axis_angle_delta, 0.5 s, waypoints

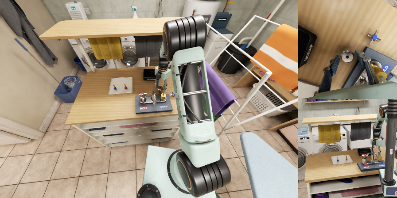R 570 135 52, 0 0 -100, -58 -81 0, 63. Camera -6 146 646, 60 9 -80, 15 -99 0

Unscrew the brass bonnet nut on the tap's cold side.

position: -2.0 -0.5 7.7; rotation: 0.00 -0.01 -1.00 47.4; gripper: 5.0
